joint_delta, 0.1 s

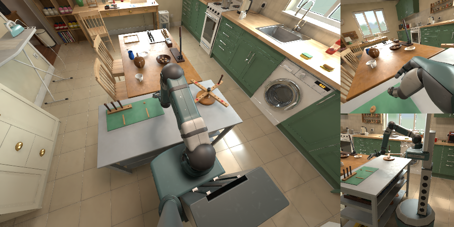R joints 2 60 106 -48 66, 700 10 143, 61 52 -59, 65 -76 0, 18, tips 15 24 124, 15 70 126, 6 44 74. Torso joints 729. Base. Head -22 57. Camera 5 146 907, 50 -21 -84, -38 -93 0

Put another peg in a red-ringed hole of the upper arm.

R448513470517500501t500500500i500500500m500500500 B500500500 E501500
